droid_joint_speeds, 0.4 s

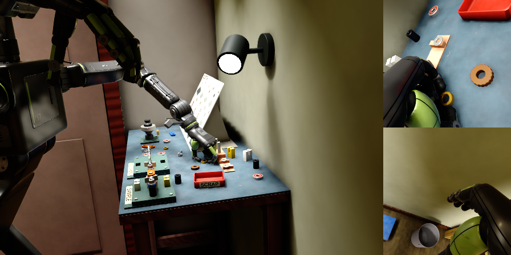R joints 130 74 -88 81 -90 96 -173, 442 -489 417, -1 0 -100, 100 0 -1, 96, tips 15 -12 123, 21 106 124, 4 106 125, -13 107 122, -28 104 102. L joints 92 48 -123 89 77 -22 22, 551 228 -4, 0 0 -100, -86 52 0, 17, tips 17 -25 106, 17 -69 107, 6 -44 74, -10 -40 66, -22 -39 59. Torso joints 441. Base. Camera 613 -960 459, -8 96 -26, 99 6 -8

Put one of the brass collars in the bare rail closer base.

[0.00, 0.00, 0.00, 0.00, 0.00, 0.00, 0.00, 0.00, 0.000, 0.000, 0.000, 0.000, 0.000, 0.000, 0.000, 0.000, 0.000, 0.000, 0.000, 0.000, 0.000, 0.000, 0.000, 0.01, 0.01, 0.00, 0.01, -0.01, 0.00, 0.00, 0.91, 0.000, -0.013, 0.001, 0.002, 0.019, 0.000, 0.000, 0.000, 0.000, 0.000, 0.000, 0.000, 0.000, 0.000, 0.000, 0.000, 0.000, 0.000, 0.000]
